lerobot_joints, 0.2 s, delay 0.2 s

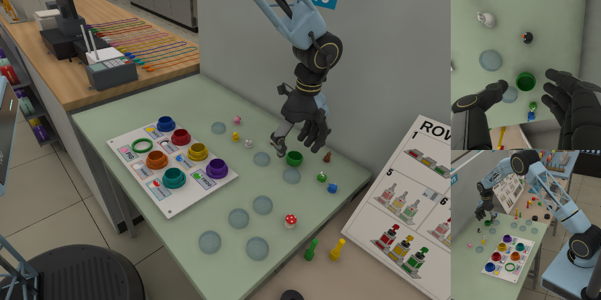R joints 8 51 -3 83 3 44 -13, 834 -131 63, 3 -1 -100, 100 2 3, 72, tips 0 -48 176, 30 46 178, 0 47 178, -30 46 178. Torso joints 530. Base. Camera 381 -567 548, 35 67 -65, 90 -44 2
{"j1.pos": 7.9, "j2.pos": 51.1, "j3.pos": -2.6, "j4.pos": 83.1, "j5.pos": 2.9, "j6.pos": 44.0, "j7.pos": -12.6, "grip.pos": 47, "thumb_x.pos": 0.0, "thumb_y.pos": -48.3, "thumb_z.pos": 175.8, "index_x.pos": 30.3, "index_y.pos": 46.3, "index_z.pos": 178.3, "middle_x.pos": 0.0, "middle_y.pos": 46.6, "middle_z.pos": 178.3, "ring_x.pos": -30.3, "ring_y.pos": 46.3, "ring_z.pos": 178.1, "t1.pos": 530.3, "forward.pos": 0.0, "left.pos": 0.0, "turn_left.pos": 0.0}

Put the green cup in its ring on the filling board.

{"j1.pos": 7.8, "j2.pos": 53.4, "j3.pos": -2.5, "j4.pos": 83.0, "j5.pos": 3.0, "j6.pos": 41.9, "j7.pos": -12.5, "grip.pos": 30, "thumb_x.pos": 0.0, "thumb_y.pos": -34.2, "thumb_z.pos": 175.9, "index_x.pos": 30.3, "index_y.pos": 31.9, "index_z.pos": 178.4, "middle_x.pos": 0.0, "middle_y.pos": 32.6, "middle_z.pos": 178.3, "ring_x.pos": -30.3, "ring_y.pos": 31.9, "ring_z.pos": 178.2, "t1.pos": 530.4, "forward.pos": 0.1, "left.pos": 0.0, "turn_left.pos": 0.0}
